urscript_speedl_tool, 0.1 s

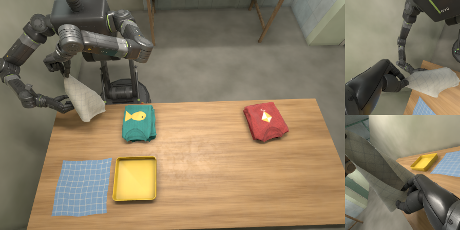R -528 866 499, 77 31 56, 59 0 -81, 14, tips 16 27 124, 15 67 126, 6 44 75, -10 40 66, -22 39 59. L -469 646 493, -17 93 -33, 90 0 -44, 0, tips 20 -41 125, 17 -52 126, 6 -45 63, -10 -43 56, -22 -42 51. Base. Camera 1074, -1 91 42, 100 1 0

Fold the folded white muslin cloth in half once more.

speedl(in_tool([-0.012, 0.001, -0.001, 0.08, 0.01, -0.03]), a=5) # right
rq_move(218) # right
set_thumb([0.000, 0.000, 0.000]) # right
set_index([0.000, 0.000, 0.000]) # right
set_middle([0.000, 0.000, 0.000]) # right
set_ring([0.000, 0.000, 0.000]) # right
set_little([0.000, 0.000, 0.000]) # right
speedl(in_tool([0.000, 0.000, 0.000, 0.00, 0.00, 0.00]), a=5) # left
rq_move(255) # left
set_thumb([0.000, 0.000, 0.000]) # left
set_index([0.000, 0.000, 0.000]) # left
set_middle([0.000, 0.000, 0.000]) # left
set_ring([0.000, 0.000, 0.000]) # left
set_little([0.000, 0.000, 0.000]) # left
set_base([0.000, 0.000, 0.00])
